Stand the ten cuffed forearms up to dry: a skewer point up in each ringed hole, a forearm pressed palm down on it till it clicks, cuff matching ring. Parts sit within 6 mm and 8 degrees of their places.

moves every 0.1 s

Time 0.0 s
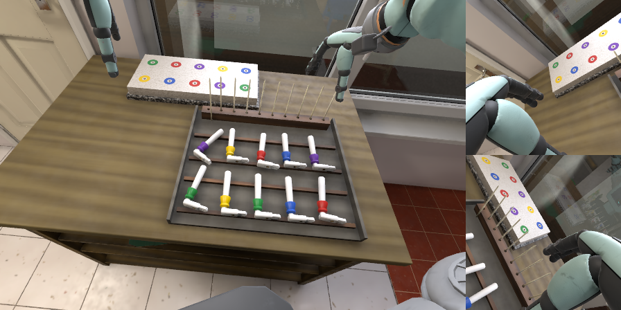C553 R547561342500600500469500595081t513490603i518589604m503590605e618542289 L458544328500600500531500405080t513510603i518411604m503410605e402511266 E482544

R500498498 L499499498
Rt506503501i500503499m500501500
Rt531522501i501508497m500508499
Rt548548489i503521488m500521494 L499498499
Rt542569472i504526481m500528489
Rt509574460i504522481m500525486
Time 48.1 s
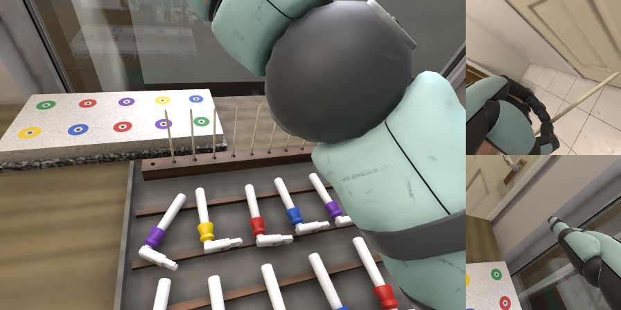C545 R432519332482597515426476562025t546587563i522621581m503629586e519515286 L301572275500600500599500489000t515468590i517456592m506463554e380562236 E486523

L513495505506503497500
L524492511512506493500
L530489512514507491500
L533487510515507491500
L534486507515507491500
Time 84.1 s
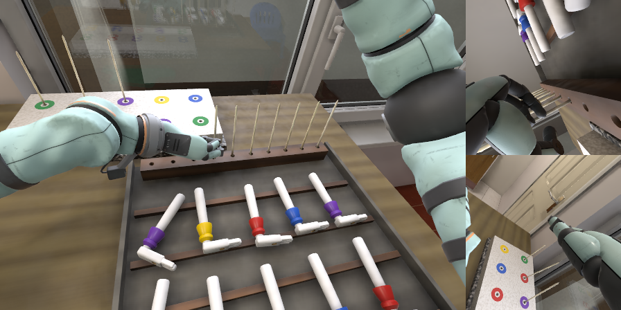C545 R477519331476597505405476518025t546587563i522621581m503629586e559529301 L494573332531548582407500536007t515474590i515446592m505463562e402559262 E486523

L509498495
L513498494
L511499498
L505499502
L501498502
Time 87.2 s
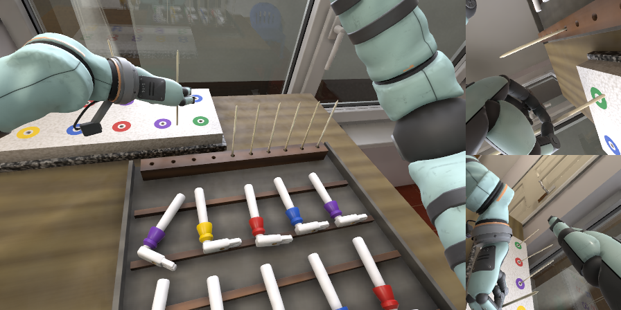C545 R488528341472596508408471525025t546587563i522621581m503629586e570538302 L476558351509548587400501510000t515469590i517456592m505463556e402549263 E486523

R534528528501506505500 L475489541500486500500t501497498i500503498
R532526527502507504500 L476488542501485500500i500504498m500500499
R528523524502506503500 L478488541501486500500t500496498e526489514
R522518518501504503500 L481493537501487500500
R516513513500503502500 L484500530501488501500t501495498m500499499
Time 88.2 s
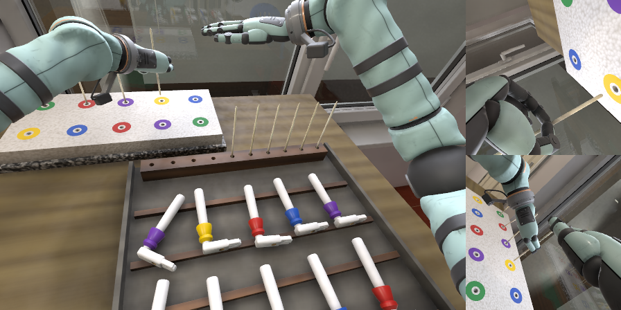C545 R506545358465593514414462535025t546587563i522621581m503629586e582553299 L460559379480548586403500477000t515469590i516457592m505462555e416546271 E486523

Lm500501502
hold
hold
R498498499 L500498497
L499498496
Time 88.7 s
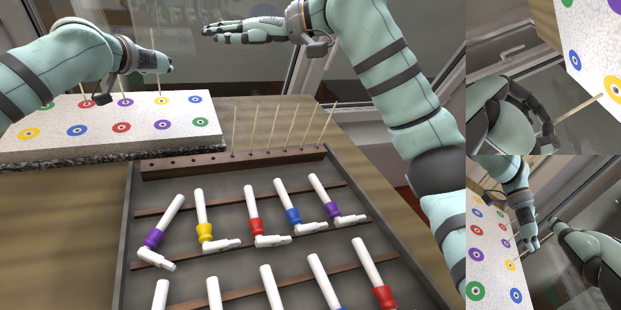C545 R505545358465593514414462535025t546587563i522621581m503629586e581552299 L460559379480548586403500477000t515469591i516457592m505463557e416547271 E486523

hold
hold
L500498498
hold
L500500498502500500500
L500504498505500501500
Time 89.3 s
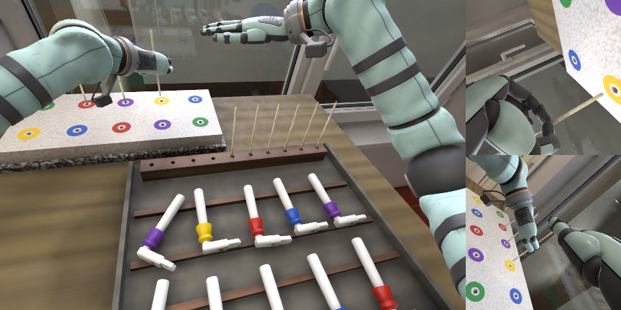C545 R505545358465593514414462535025t546587563i522621581m503629586e581552299 L460560379480547586403501477000t515469591i516457592m505463557e416547271 E486523

L501506497506500501500
L501504497506500501500
R499498498 L501504497505500501500
L501504498
L501505498
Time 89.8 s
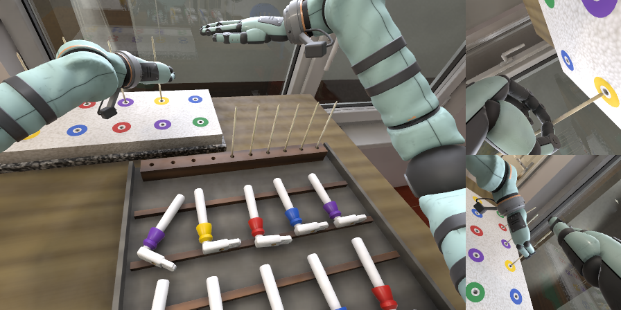C545 R505545358465593514414462535025t546587563i522621581m503629586e581552299 L460563379479538590403501477000t515469591i516457592m505463557e414551270 E486523

L500505497
L500504497
L500503498
L500502498
hold
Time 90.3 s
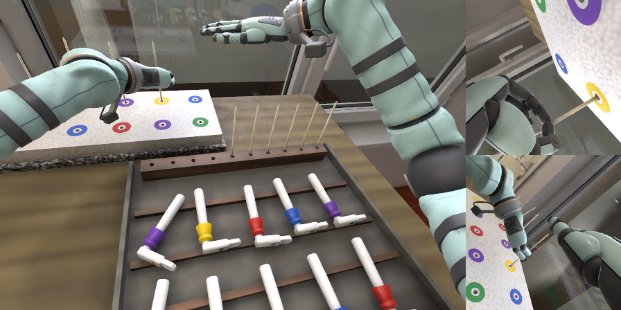C545 R505545358465593514414462535025t546587563i522621581m503629586e581553299 L460566379479538590403501477000t515469591i516457592m505463557e414553270 E486523

hold
hold
hold
Lt500498499i500501499
L501498497t500500499i500501500
L501498496t500501500i500499500
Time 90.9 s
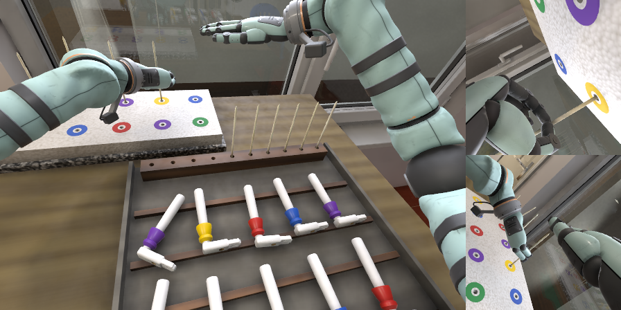C545 R505545358465593514414462535025t546587563i522621581m503629586e581552299 L460566379479538590403501477000t515469591i516457592m505463557e414553270 E486523

Lt500502500i500498500
Lt500503500i500497500
Lt500507501i499491500m500500502
Lt500505500m500500504
Lt500502500i499494500m500500504
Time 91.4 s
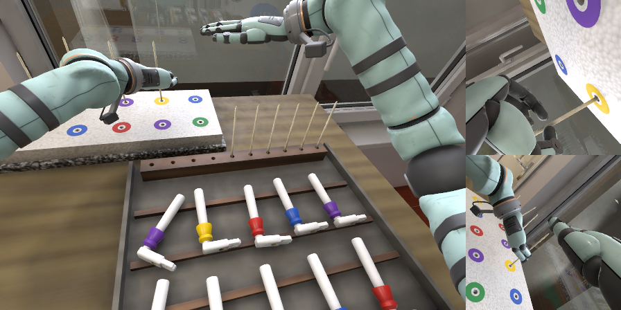C545 R505545358465593514414462535025t546587563i522621581m503629586e581552299 L460566379479538590403501477004t515474591i516451592m505463558e414553270 E486523

Lm500500503
Li499499500m500500502
hold
Lm500500501
L501498491
L504499479
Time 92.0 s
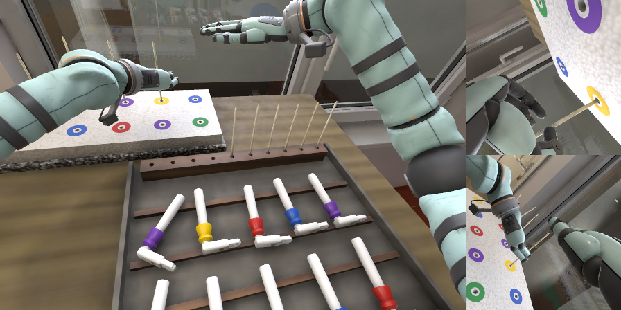C545 R505545358465593514414462535025t546587563i522621581m503629586e581552299 L461566376479538590403501477007t515474591i515447592m505464562e412553269 E486523

L509499467499502500500
L514498459498505500500
L519498456498508500500
L525499456498509500500
L529500457497509500500
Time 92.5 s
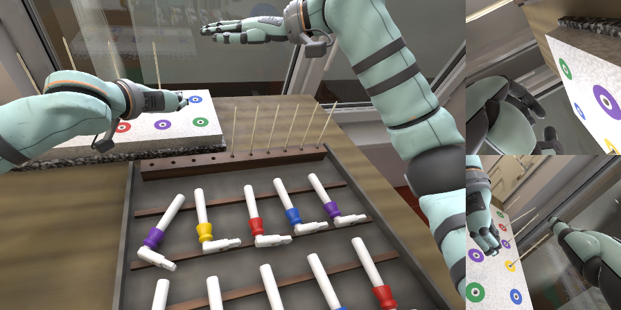C545 R505545358465593514414462535025t546587563i522621581m503629586e581552299 L472566355489541591401500488007t515474591i515447592m505464562e402557263 E486523

L531501458497510500500e494499497
L531503459497510500500
L532503460497509500500
L533503460497509500500
L535505461498509500500
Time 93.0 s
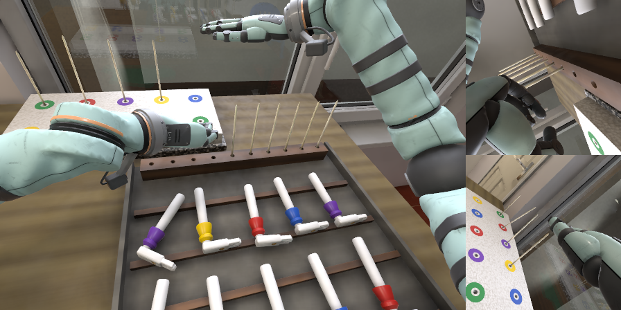C545 R505544358465593514414462535025t546587563i522621581m503629586e581552299 L490568332505545589400500505007t515474591i515447592m505464562e401558262 E486523

L535506469498508500500
L532505481498507500500
L527504490498505500500
L520502497499504500500
L513500500499503500500
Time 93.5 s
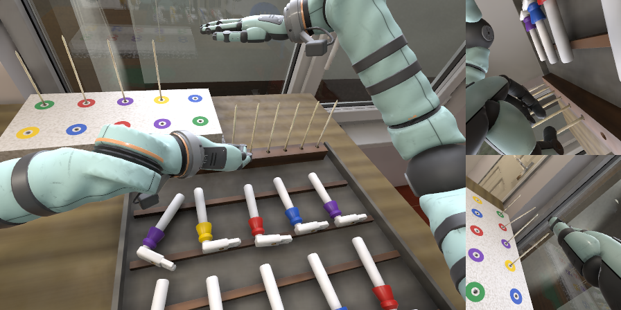C545 R505544358465593514414462535025t546587563i522621581m503629586e581552299 L504571326513547587401500515007t515474591i515447592m505464562e409560266 E486523

hold
hold
hold
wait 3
L499498500
hold
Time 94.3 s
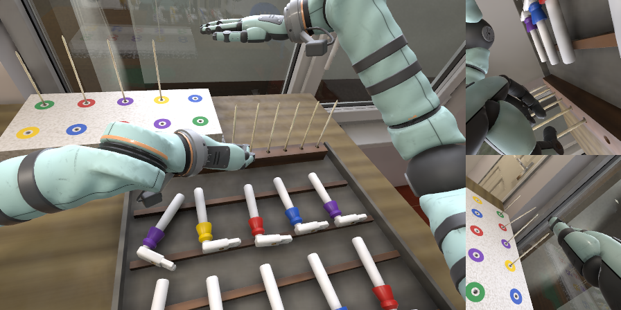C545 R505544358465593514414462535025t546587563i522621581m503629586e581552299 L505571326514548587401500516007t515474591i515447592m505464562e410560267 E486523

hold
hold
L495502507
L490504515501501500500
L492504515
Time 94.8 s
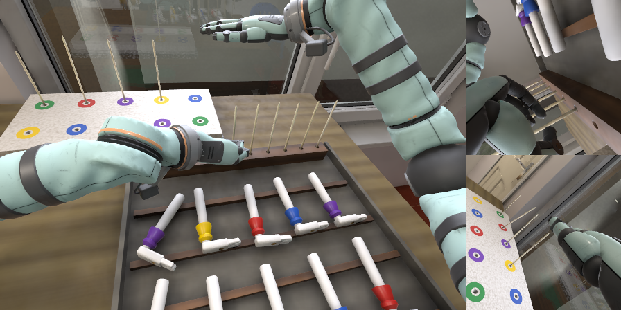C545 R505544358465593514414462535025t546587563i522621581m503629586e581552299 L503572331514548587401500516007t515474591i515447592m505464562e409560266 E486523

L497502512
L502500506
L504499501
L509498497
L513498496
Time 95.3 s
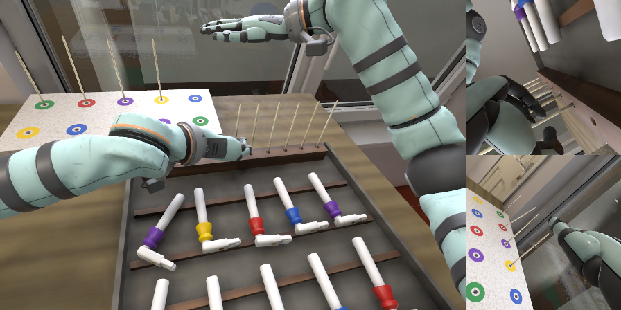C545 R505544358465593514414462535025t546587563i522621581m503629586e581552299 L505573333515548587401500517007t515474591i515447592m505464562e411560267 E486523

L510498499
L504498503
L501498503
hold
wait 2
Lt500496500i501505500
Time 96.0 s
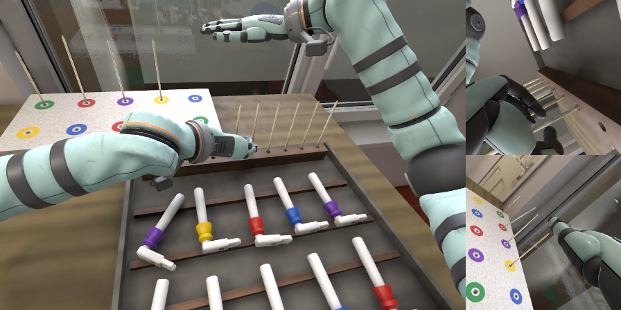C545 R505544358465593514414462535025t546587563i522621581m503629586e581552299 L507573334515547587401500517007t515474591i515447592m505464562e414560269 E486523

hold
Lt500496500i501505500
Lt500497500i501505500
Li500505500
Lt499497500i500505500
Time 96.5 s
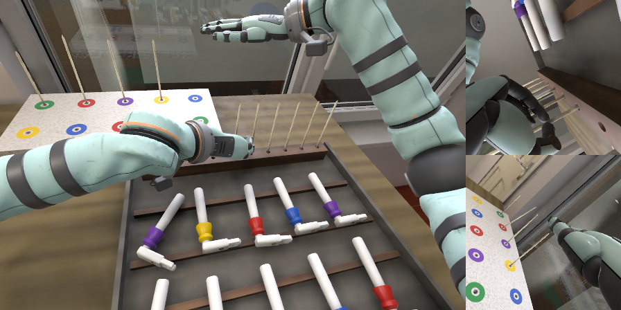C545 R505544358465593514414462535025t546587563i522621581m503629586e581552299 L507573334515547587401500517000t515469591i516454592m505464562e414560269 E486523

Lt500496500i500504499
Lt500500499i500501499
Lt501498498i501503498m500500499
Li501504497m500500497
R505499502500499500500 L499495497t500496498
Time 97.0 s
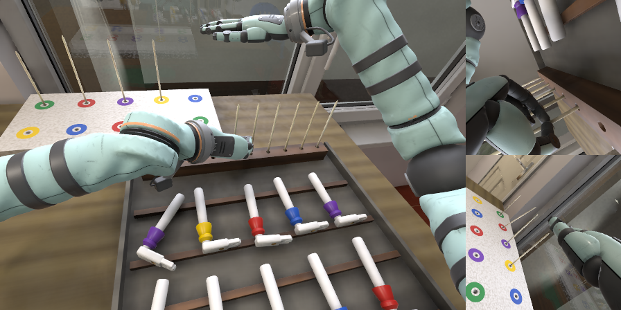C545 R505544358465593514414462535025t546587563i522621581m503629586e581552299 L507573334515547587401500517000t515468590i516456592m505464561e414560269 E486523

R516498507501497500500 L499490495m500500497
R526498513501495500500 L500485496m500500497
R533499518500493500500 L500481497
R535499519500492500500 L499477498t500498499i500503499m500500497
R533498517501493500500 L499475499
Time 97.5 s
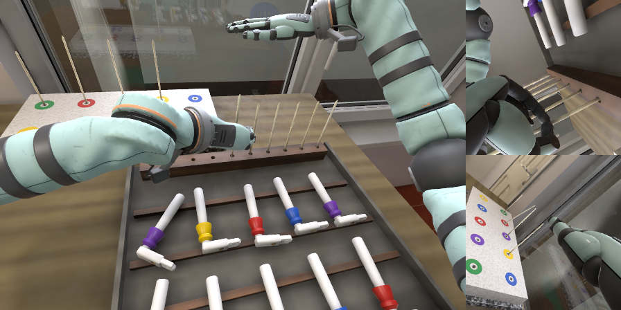C545 R518545365463592511412462527025t546587563i522621581m503629586e581549300 L507567333515548587401500517000t515468590i516456592m506463557e413554269 E486523

R527498514501495499500 L497470504500496500500m500499500
R521498511500496499500 L492464514500490500500m500500501
R514498506500497499500 L487466525500486500500
L482474535500485500500
L479483540500485500500
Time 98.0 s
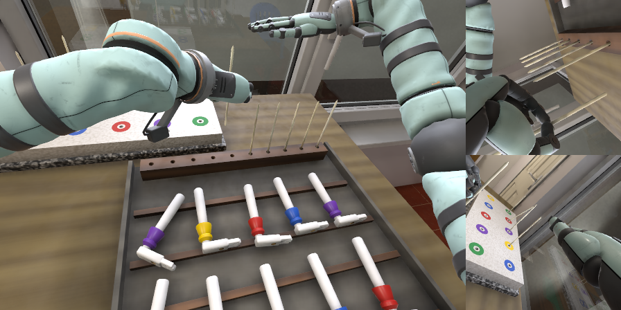C545 R530544372462592508410462519025t546587563i522621581m503629586e577543301 L501549345498548588400500498000t515469590i516456592m506463557e417543272 E486523

L477489543500484500500
L476493544501484500500
L477495544501484500500t501496498i501504498m500500499
L477499544501484500500
L477504543501484500500m500499498
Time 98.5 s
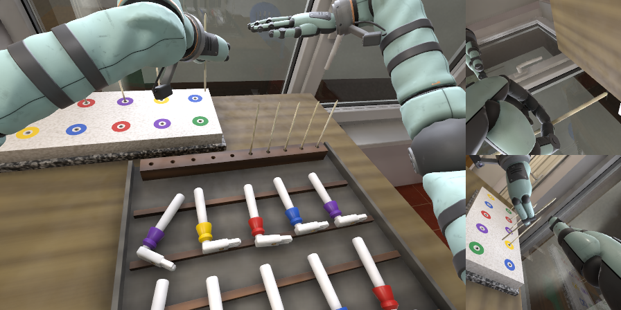C545 R530544372463593508409462519025t546587563i522621581m503629586e577543301 L488546370473548583405500469000t515469590i516457592m506463556e429539275 E486523

L480512538501485500500
L484520529501487500500
L489524518501490500500
L495523507501494501500
L498517500500497501500
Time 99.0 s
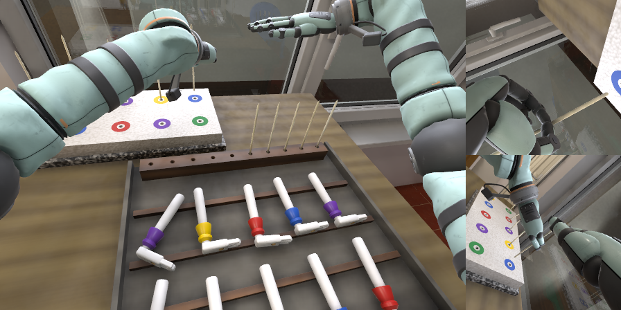C545 R530544371463593508409462519025t546587563i522621581m503629586e577543300 L480557384456548576414500450000t515469590i516457592m506462554e442542276 E486523

L499508497500499500500t500497499i500503498
Lm500500501
Lm500501502
Li501502499
hold
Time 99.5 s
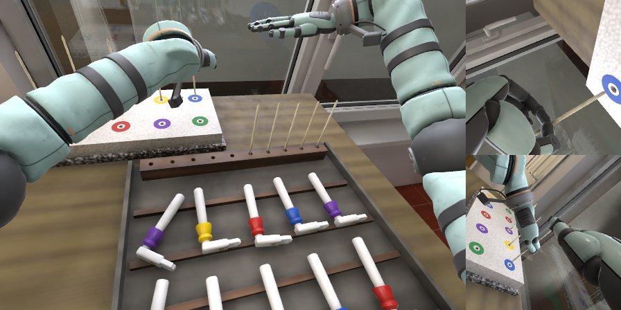C545 R530544371463592508409462519025t546587563i522621581m503629586e577543301 L480559384455548575414500449000t515469591i516457592m506463556e443543277 E486523

hold
L499498496
hold
hold
R500498497
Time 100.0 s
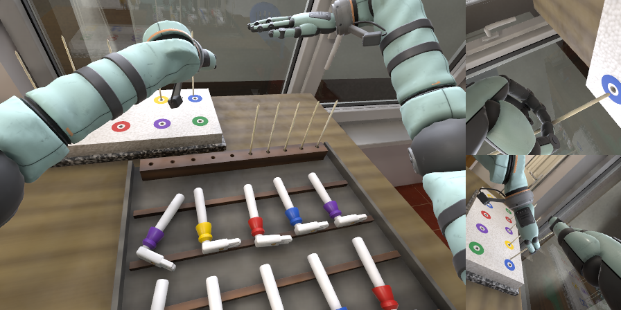C545 R530544371463592508409462519025t546587563i522621581m503629586e577543301 L480559384455548575414500449000t515468591i517457592m506463556e442544277 E486523

hold
R499498496500501500500
R495498488500506500500
R492498479500512500500
R491498474500514500500
